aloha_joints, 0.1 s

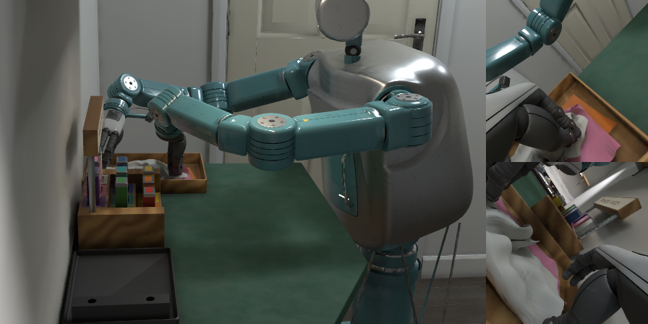R joints 80 31 -44 66 94 -63 -61, 710 -159 833, 30 25 -92, 25 91 33, 62, tips 15 8 124, 21 85 125, 4 85 125. L joints 102 8 -82 70 111 -65 -48, 546 -84 832, -2 -6 -100, 24 97 -6, 0, tips 13 -45 123, 22 -45 124, 3 -44 124. Torso joints 133. Base. Camera 883 1522 1416, -28 -90 -32, -96 29 4
[1.782, 0.141, -1.437, 1.222, 1.940, -1.143, -0.831, 0.00, 0.013, -0.045, 0.123, 0.022, -0.045, 0.124, 0.003, -0.044, 0.124, 1.394, 0.544, -0.762, 1.158, 1.645, -1.097, -1.068, 0.65, 0.015, 0.008, 0.124, 0.021, 0.085, 0.125, 0.004, 0.085, 0.125, 0.133, 0.000, 0.000, 0.000]

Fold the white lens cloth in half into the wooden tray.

[1.768, 0.175, -1.415, 1.260, 1.948, -1.113, -0.813, 0.00, 0.018, -0.069, 0.112, 0.018, -0.030, 0.117, 0.005, -0.038, 0.121, 1.393, 0.544, -0.762, 1.157, 1.646, -1.097, -1.070, 0.65, 0.015, 0.007, 0.124, 0.021, 0.085, 0.125, 0.004, 0.085, 0.125, 0.133, 0.000, 0.000, 0.000]
